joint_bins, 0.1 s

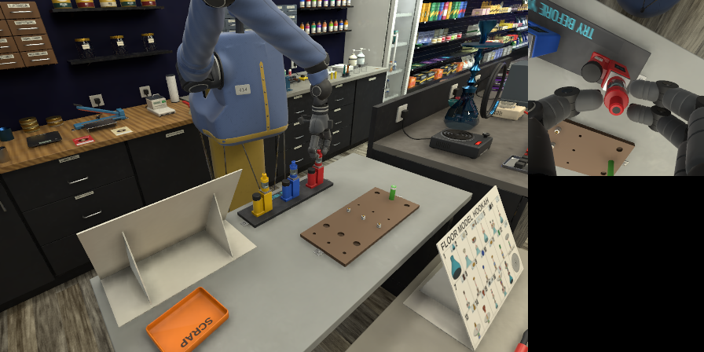R joints 122 5 -116 125 -54 14 83, 511 108 139, 0 0 -100, -56 83 0, 27, tips 0 -26 159, 15 24 160, -15 24 160. Torso joints 688. Base. Camera 1379 -538 640, -80 37 -48, 44 89 -5

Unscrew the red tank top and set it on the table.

125 129 131 128 124 127 165 46 128 128 128 128 128 128 128 128 128 128 128 128 128
